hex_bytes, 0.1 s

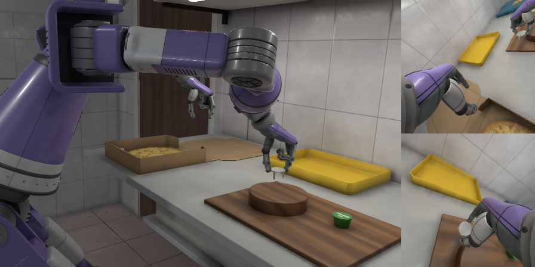R 227 301 995, 0 100 0, 97 0 26, 23, tips 15 19 125, 15 72 125, 6 43 71, -10 41 63. L 10 209 1312, 0 100 0, -100 0 -8, 29, tips 15 -17 124, 15 -77 126, 6 -44 74, -10 -40 66. Base. Camera 381, 1 21 98, 100 -3 0

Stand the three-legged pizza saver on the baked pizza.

7CC7C17777FF7FF781E87800800800800800800800800800800800800800800800800800800B3F800800800800800800800800800800800800800800800
